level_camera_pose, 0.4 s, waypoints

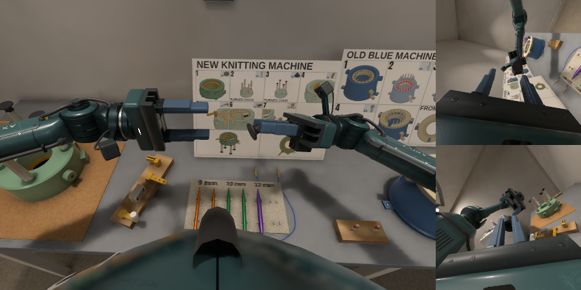R 86 283 295, -96 -23 -14, -24 48 84, 16. L -28 259 281, 100 0 0, 0 100 -1, 54. Base. Head 0 49. Camera 552, 0 75 66, 100 0 0
R521571324404477486476548584016 L493565320600500500500600499054 B500500500 E500500

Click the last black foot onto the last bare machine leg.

R508563321413451499498501600009 L493565320600500500500600500054
